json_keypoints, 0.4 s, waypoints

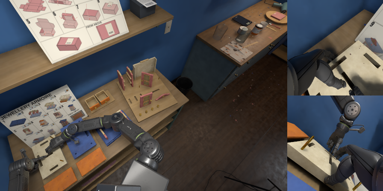R 647 25 65, 24 50 -83, 36 75 55, 62, tips 12 -1 104, 19 74 105, 6 73 105, -8 34 56, -18 33 50. L 680 111 66, -3 -56 -83, -48 -72 50, 69, tips 13 -1 104, 20 -83 104, 5 -83 105, -8 -34 56, -18 -33 50. Base. Camera 73 -63 1069, 22 -48 -85, -89 -46 4
{"right": {"points": [618.1, -34.4, 164.9, 632.0, -5.3, 42.4, 661.1, 56.2, 87.5], "thumb": [12.4, -0.8, 104.0], "index": [19.5, 73.7, 105.4], "middle": [5.6, 73.1, 105.4], "ring": [-8.3, 33.6, 55.5], "little": [-18.1, 32.9, 49.9]}, "left": {"points": [684.4, 178.2, 165.3, 658.9, 79.3, 88.2, 701.6, 143.4, 43.3], "thumb": [12.7, -1.1, 104.5], "index": [20.1, -82.8, 104.3], "middle": [5.4, -82.9, 104.7], "ring": [-8.4, -33.8, 55.5], "little": [-18.1, -33.0, 50.0]}, "base": [0.0, 0.0, 0.000]}

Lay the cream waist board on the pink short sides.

{"right": {"points": [618.3, -31.4, 163.4, 635.4, 3.8, 45.2, 659.0, 53.9, 82.3], "thumb": [13.1, 15.5, 103.9], "index": [19.5, 73.9, 105.4], "middle": [5.5, 73.3, 105.4], "ring": [-8.4, 33.5, 55.5], "little": [-18.0, 32.9, 49.9]}, "left": {"points": [683.6, 174.7, 163.6, 661.3, 81.1, 83.1, 696.6, 132.9, 46.1], "thumb": [12.8, -0.9, 104.5], "index": [19.3, -69.8, 105.8], "middle": [4.7, -70.7, 105.0], "ring": [-8.8, -33.6, 55.3], "little": [-17.2, -32.9, 50.2]}, "base": [-0.1, 0.1, 0.000]}
